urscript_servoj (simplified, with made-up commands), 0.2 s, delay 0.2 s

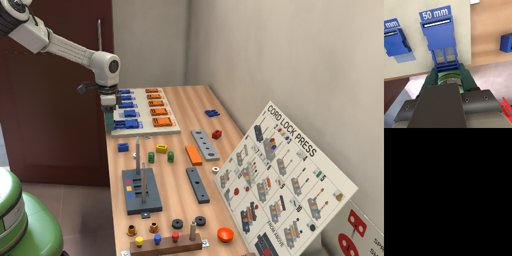R joints 132 80 -142 128 44 -60 42, 387 -307 32, -1 -1 -100, -48 -88 1, 53. Torso joints 479. Base. Camera -237 -1383 681, 61 63 -47, 74 -67 6
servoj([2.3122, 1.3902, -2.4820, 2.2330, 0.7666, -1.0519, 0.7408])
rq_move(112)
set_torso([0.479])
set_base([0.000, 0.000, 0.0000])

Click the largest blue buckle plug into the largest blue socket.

servoj([2.2506, 1.3704, -2.4376, 2.1901, 0.8109, -1.0631, 0.7454])
rq_move(134)
set_base([0.000, 0.000, 0.0004])
